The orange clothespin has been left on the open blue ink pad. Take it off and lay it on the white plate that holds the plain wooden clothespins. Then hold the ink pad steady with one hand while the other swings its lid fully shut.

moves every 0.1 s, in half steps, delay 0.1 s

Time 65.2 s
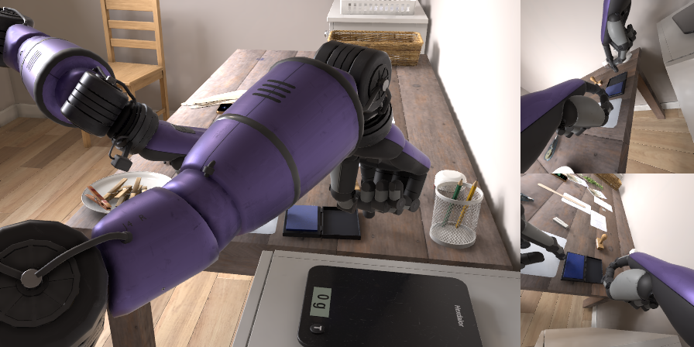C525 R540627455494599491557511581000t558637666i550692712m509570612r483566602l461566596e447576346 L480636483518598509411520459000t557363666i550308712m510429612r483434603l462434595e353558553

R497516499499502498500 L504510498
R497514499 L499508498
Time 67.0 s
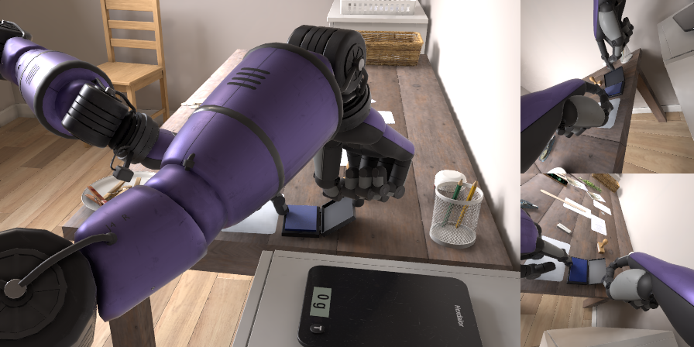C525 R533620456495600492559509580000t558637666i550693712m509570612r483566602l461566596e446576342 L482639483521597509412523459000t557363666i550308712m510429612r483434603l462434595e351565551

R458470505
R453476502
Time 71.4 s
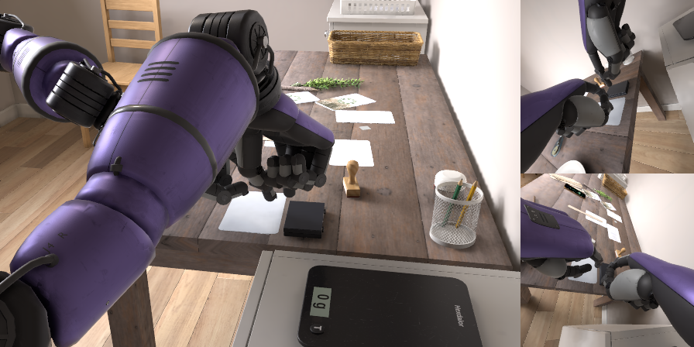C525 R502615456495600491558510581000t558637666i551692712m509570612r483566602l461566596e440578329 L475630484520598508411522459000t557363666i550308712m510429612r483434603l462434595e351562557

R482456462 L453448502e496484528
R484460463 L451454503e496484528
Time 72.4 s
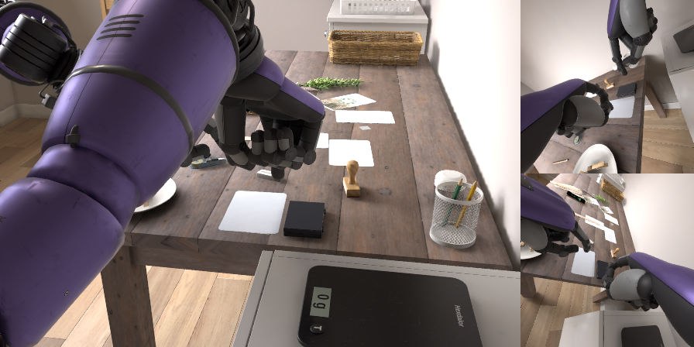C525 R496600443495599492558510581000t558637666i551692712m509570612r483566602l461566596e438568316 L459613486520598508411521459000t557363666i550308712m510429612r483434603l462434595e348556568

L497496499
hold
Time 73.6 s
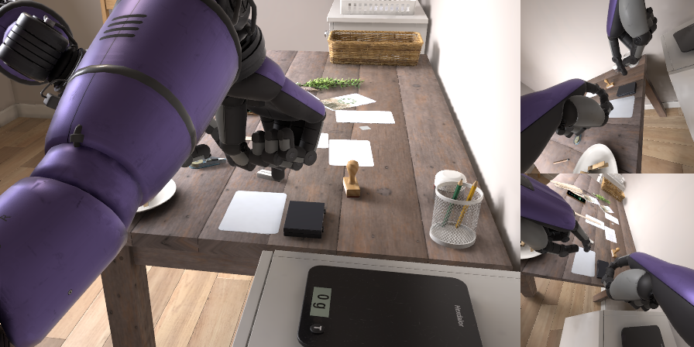C525 R496600443494599491558511581000t558637666i551692712m509570612r483566602l461566596e439568316 L459613486519598509411521459000t557363666i550308712m510429612r483434603l462434595e349556568

done
